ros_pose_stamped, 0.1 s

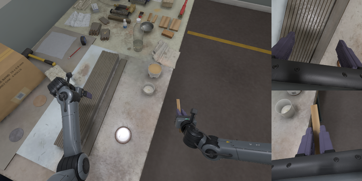R 449 -256 205, 75 -4 -66, -5 -100 0, 17. L 548 326 207, 19 -13 -97, -8 -99 12, 94. Base. Head 0 64. Camera 222 0 950, 44 0 -90, 0 -100 0
right_pose: {position: {x: 0.4487, y: -0.2563, z: 0.2045}, orientation: {x: 0.911, y: -0.023, z: 0.413, w: 0.011}}
right_gripper: {position: 0.0167}
left_pose: {position: {x: 0.5481, y: 0.3258, z: 0.2068}, orientation: {x: 0.992, y: -0.036, z: 0.100, w: 0.064}}
left_gripper: {position: 0.0940}
base: {forward: 0.0000, left: 0.0000, turn_left: 0.000}
head: {pan: 0.000, tilt: 1.116}

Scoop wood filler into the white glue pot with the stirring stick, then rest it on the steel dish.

right_pose: {position: {x: 0.4485, y: -0.2554, z: 0.2043}, orientation: {x: 0.911, y: -0.023, z: 0.412, w: 0.011}}
right_gripper: {position: 0.0002}
left_pose: {position: {x: 0.5479, y: 0.3264, z: 0.2067}, orientation: {x: 0.992, y: -0.036, z: 0.099, w: 0.063}}
base: {forward: 0.0566, left: -0.0135, turn_left: 0.088}
head: {pan: 0.002, tilt: 1.116}
